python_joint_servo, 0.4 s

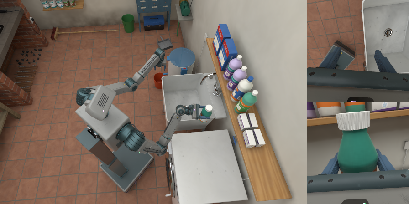R joints 17 12 115 -53 -71 -136, 613 -471 420, 57 -82 -4, -82 -57 0, 73. L joints 60 -10 55 -6 -115 -140, 766 124 323, 0 0 -100, 55 -84 0, 78. Torso joints 932. Camera -91 -559 1667, 36 33 -87, 65 -76 -2
right.servo_j([0.303, 0.218, 2.007, -0.928, -1.238, -2.367])
right.gripper.move(0.073)
left.servo_j([1.049, -0.182, 0.956, -0.097, -2.008, -2.446])
left.gripper.move(0.078)
torso.move(0.932)

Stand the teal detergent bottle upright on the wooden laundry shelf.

right.servo_j([0.411, 0.558, 2.085, -0.833, -1.661, -2.385])
right.gripper.move(0.063)
left.servo_j([1.048, -0.181, 0.960, -0.098, -2.010, -2.447])
